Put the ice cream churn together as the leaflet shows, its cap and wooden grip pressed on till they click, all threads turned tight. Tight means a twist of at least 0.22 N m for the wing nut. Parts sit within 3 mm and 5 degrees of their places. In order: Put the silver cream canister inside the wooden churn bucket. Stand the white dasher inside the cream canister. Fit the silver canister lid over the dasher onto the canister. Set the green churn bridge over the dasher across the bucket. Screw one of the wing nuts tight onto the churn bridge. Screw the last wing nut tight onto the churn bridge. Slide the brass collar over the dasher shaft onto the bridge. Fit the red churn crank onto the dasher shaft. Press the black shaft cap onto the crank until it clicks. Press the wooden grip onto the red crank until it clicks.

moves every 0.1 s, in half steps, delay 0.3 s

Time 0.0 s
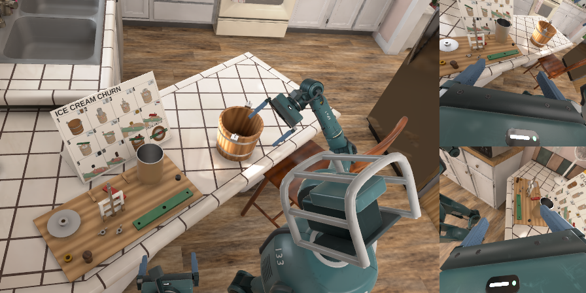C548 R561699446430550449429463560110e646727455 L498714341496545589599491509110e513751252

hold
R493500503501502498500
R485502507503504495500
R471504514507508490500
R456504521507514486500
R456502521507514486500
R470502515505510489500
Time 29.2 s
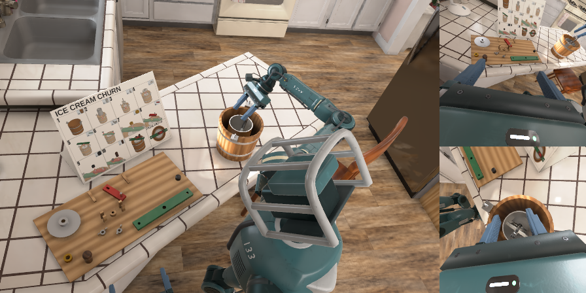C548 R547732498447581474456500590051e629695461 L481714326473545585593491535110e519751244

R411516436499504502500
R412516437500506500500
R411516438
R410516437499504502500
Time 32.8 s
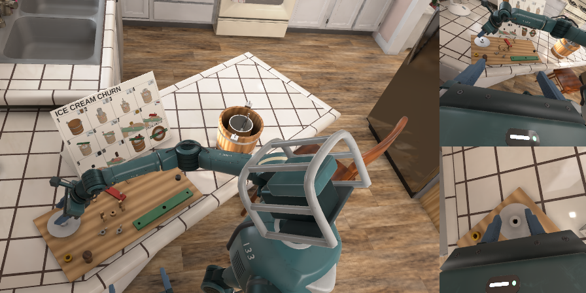C548 R403769394441580488480499598051e505719429 L481714326473545585593491535110e519751244

R500508500497500500500
R503520500
R503532500
R501536498
R500534500
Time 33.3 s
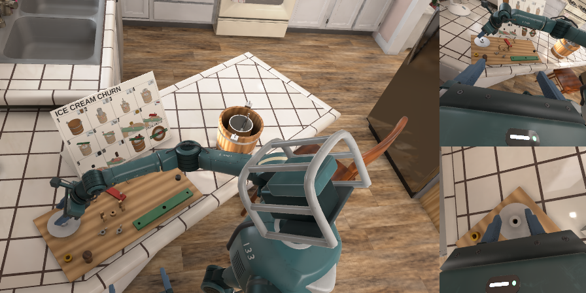C548 R403770394441579487480500598051e505720429 L481714326473545585593491535110e519751244

R500528500
R500520500
R500514500
hold
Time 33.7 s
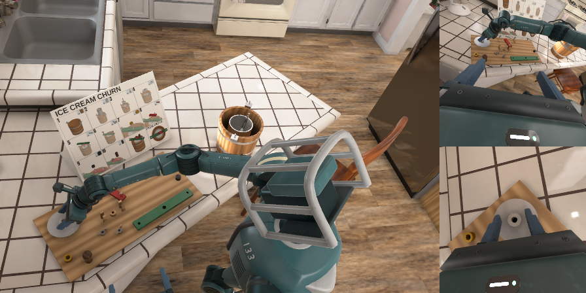C548 R403777394441579487480500598051e505723427 L481714326473545585593491535110e519751244

hold
R500500500500500500460
R500500500500500500460
R500500500500500500460
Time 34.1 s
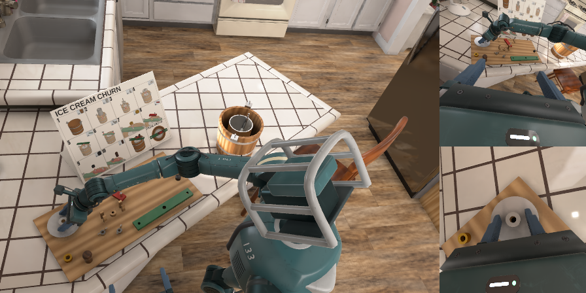C548 R403780394441579487480500598051e505724426 L481714326473545585593491535110e519751244

R500500500500500500461
hold
R500500500
hold
